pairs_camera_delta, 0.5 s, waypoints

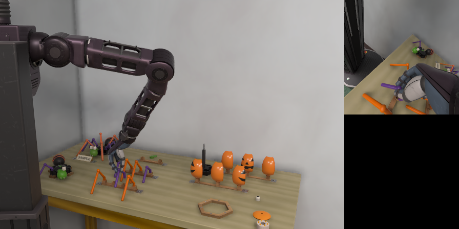R -200 207 1301, 17 98 7, -90 12 41, 6, tips 13 30 105, 20 48 105, 5 49 106, -8 34 48, -18 34 44. Base. Camera 611, 0 -97 -24

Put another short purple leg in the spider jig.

position x=-30 y=-44 z=+10 rotation rx=+0.0 ry=+7.5 rz=+2.4 grip=-6 thumb thumb_x=+0 thumb_y=+12 thumb_z=-4 index index_x=-1 index_y=-5 index_z=-2 middle middle_x=+0 middle_y=-6 middle_z=-3 ring ring_x=-1 ring_y=+1 ring_z=-1 little little_x=+0 little_y=+0 little_z=+0
